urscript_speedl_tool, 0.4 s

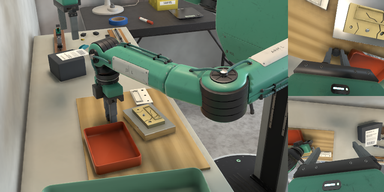R -250 358 1120, 0 100 0, -47 0 88, 110. L -117 572 942, 0 100 0, 45 0 -89, 27. Camera 604, -1 47 88, 100 3 0

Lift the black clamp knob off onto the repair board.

speedl(in_tool([0.000, 0.000, 0.000, 0.00, 0.00, 0.00]), a=5) # right
rq_move(0) # right
speedl(in_tool([0.000, -0.002, 0.007, 0.00, 0.00, 0.00]), a=5) # left
rq_move(216) # left
